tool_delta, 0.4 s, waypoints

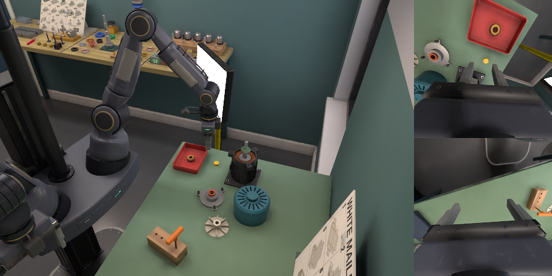R -380 669 381, 0 100 0, 52 0 85, 110. L 6 800 962, 0 100 0, 7 0 100, 42. Camera 1751, 0 63 78, 100 0 0

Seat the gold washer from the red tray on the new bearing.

R500500500500500500500 L577530570500500500500
